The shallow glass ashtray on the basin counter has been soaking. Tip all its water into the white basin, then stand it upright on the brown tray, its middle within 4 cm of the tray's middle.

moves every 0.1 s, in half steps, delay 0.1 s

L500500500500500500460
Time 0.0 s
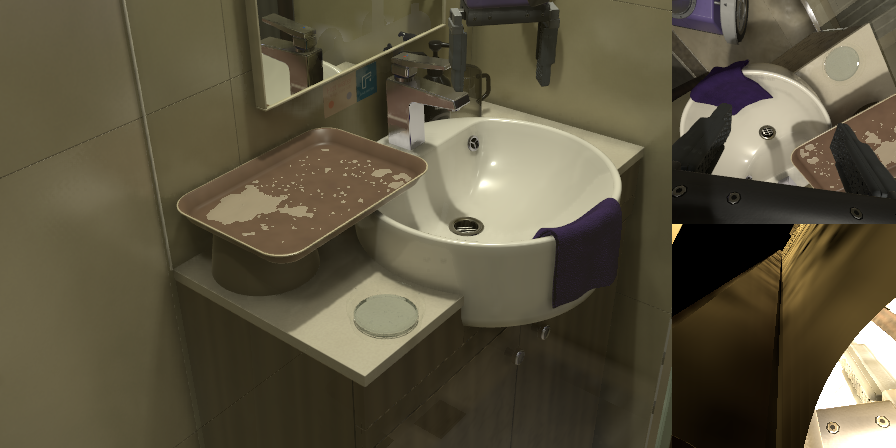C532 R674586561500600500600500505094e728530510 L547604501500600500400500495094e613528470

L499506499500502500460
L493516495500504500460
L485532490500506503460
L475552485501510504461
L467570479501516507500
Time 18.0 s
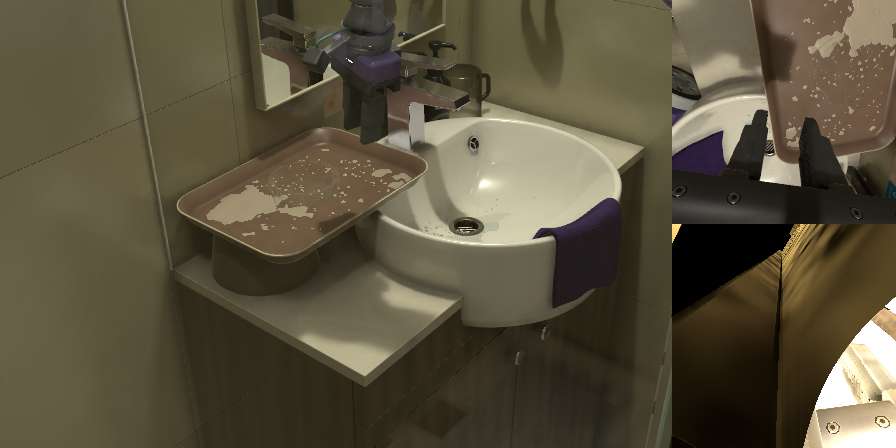C532 R674586561500600500600500505094e728530510 L504630523493599512449486585032e576553490

done
